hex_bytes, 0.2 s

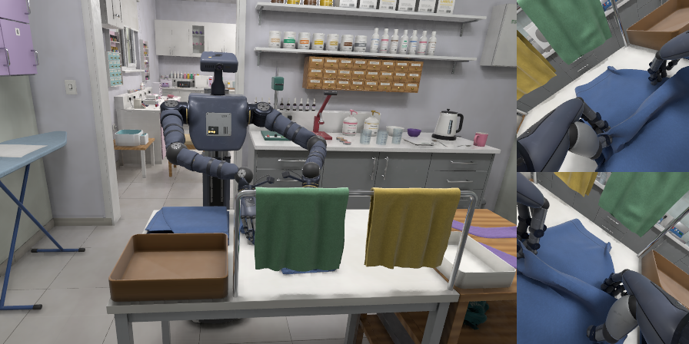R 20 595 1097, 13 99 -1, 18 -3 -98, 70, tips 15 4 124, 21 89 126, 4 89 125, -13 90 122, -27 90 109. L 189 575 1121, -14 99 -3, -4 2 100, 1, tips 17 -35 124, 22 -50 126, 4 -52 124, -12 -47 122, -28 -49 110. Base. Camera 614, 1 31 95, 100 -4 0

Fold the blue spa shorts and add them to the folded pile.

7FB802823800800800446800800800800800800800800800800800800800800800800800800800800800FF1800800800800800800800800800800800800800800800800800800
